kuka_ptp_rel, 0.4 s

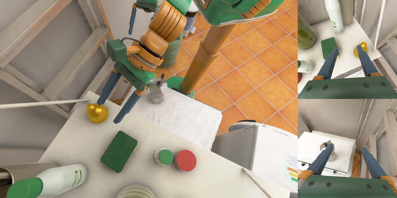R joints 50 39 -59 129 -134 59 25, 389 31 370, 47 68 -56, 82 -58 -1, 80. L joints 119 -14 110 71 88 46 -37, 566 367 505, 69 33 -64, 43 -90 1, 53. Torso joints 945. Camera 514 492 849, -13 -33 -94, -95 32 2

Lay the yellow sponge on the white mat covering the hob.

R: PTP_REL {A1 -0.07, A2 0.24, A3 0.07, A4 0.14, A5 0.07, A6 -0.11, A7 -0.06}
L: PTP_REL {A1 -3.40, A2 1.36, A3 -0.12, A4 3.90, A5 -1.03, A6 -8.36, A7 6.44}
L: GRIP(80.0)
